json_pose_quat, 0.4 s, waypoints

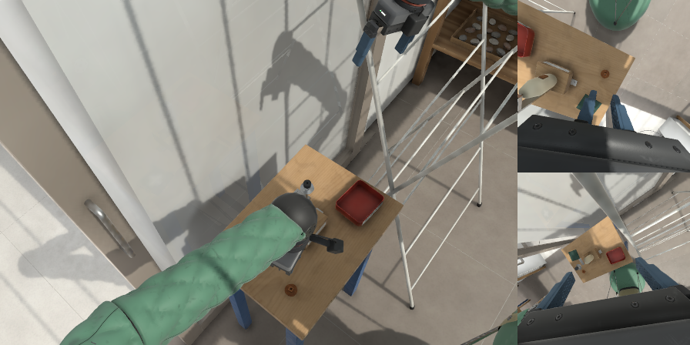R 662 -178 458, 14 22 -97, -14 -96 -24, 110. L 526 186 188, 0 0 -100, -35 94 0, 27. Camera 266 428 1100, 45 -31 -84, -64 -77 -6
{"right": {"position": [0.662, -0.178, 0.458], "rotation": [0.115, -0.988, 0.078, -0.061], "gripper": 0.110}, "left": {"position": [0.526, 0.186, 0.188], "rotation": [0.001, 0.177, -0.984, 0.001], "gripper": 0.027}}

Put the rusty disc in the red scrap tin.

{"right": {"rotation": [0.115, -0.988, 0.077, -0.061]}, "left": {"position": [0.524, 0.191, 0.019], "rotation": [0.000, 0.152, -0.988, -0.003]}}
